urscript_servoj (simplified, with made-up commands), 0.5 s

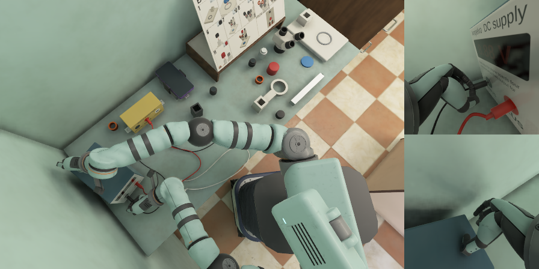R joints 118 42 -83 36 -129 63 -153, 850 -238 156, 27 -8 -96, 93 -23 28, 29, tips 10 11 91, 13 71 93, 5 36 63. L joints 126 7 -108 57 -148 90 -63, 704 -104 36, 53 -18 -83, -65 -72 -26, 0, tips 13 -32 89, 16 -42 90, 6 -38 53. Torso joints 92. Base. Camera 457 -93 940, -4 -26 -96, -99 11 1
right: servoj([2.0517, 0.7285, -1.4570, 0.6341, -2.2577, 1.0971, -2.6788])
right: rq_move(162)
right: set_thumb([0.010, 0.011, 0.091])
right: set_index([0.013, 0.071, 0.093])
right: set_middle([0.005, 0.036, 0.063])
left: servoj([2.2065, 0.1261, -1.8839, 0.9959, -2.5775, 1.5754, -1.1019])
left: rq_move(255)
left: set_thumb([0.013, -0.032, 0.089])
left: set_index([0.016, -0.042, 0.090])
left: set_middle([0.006, -0.038, 0.053])
set_torso([0.092])
set_base([0.000, 0.000, 0.0000])

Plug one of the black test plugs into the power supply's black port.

right: servoj([2.0719, 0.7190, -1.4571, 0.6102, -2.2489, 1.1078, -2.6981])
right: rq_move(132)
right: set_thumb([0.018, 0.002, 0.093])
right: set_index([0.013, 0.070, 0.093])
left: servoj([2.2095, 0.1212, -1.8830, 0.9876, -2.5749, 1.5747, -1.1093])
left: rq_move(253)
left: set_thumb([0.016, -0.039, 0.086])
left: set_index([0.018, -0.035, 0.087])
left: set_middle([0.006, -0.037, 0.053])
set_base([0.000, 0.000, -0.0001])
